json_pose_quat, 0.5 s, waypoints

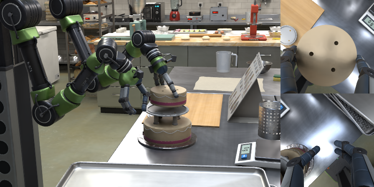R 520 -252 209, 26 -22 -94, -65 -76 0, 36, tips 0 -27 145, 12 26 147, -12 26 146. L 590 9 211, 29 18 -94, 53 -85 0, 126, tips 0 82 141, 12 -81 142, -12 -81 142. Base. Camera 849 -1681 656, -21 94 -26, 98 21 -2
{"right": {"position": [0.520, -0.252, 0.209], "rotation": [0.059, 0.925, -0.338, 0.163], "gripper": 0.036, "thumb": [0.000, -0.027, 0.145], "index": [0.012, 0.026, 0.147], "middle": [-0.012, 0.026, 0.146]}, "left": {"position": [0.590, 0.009, 0.211], "rotation": [0.050, -0.947, -0.270, -0.167], "gripper": 0.126, "thumb": [0.000, 0.082, 0.141], "index": [0.012, -0.081, 0.142], "middle": [-0.012, -0.081, 0.142]}, "base": [0.000, 0.000, 0.000]}

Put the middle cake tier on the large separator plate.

{"right": {"position": [0.519, -0.252, 0.209], "gripper": 0.037, "middle": [-0.012, 0.026, 0.147]}, "left": {"position": [0.587, -0.005, 0.193], "rotation": [0.047, -0.947, -0.269, -0.167], "thumb": [0.000, 0.053, 0.150], "index": [0.012, -0.060, 0.149], "middle": [-0.012, -0.059, 0.149]}}
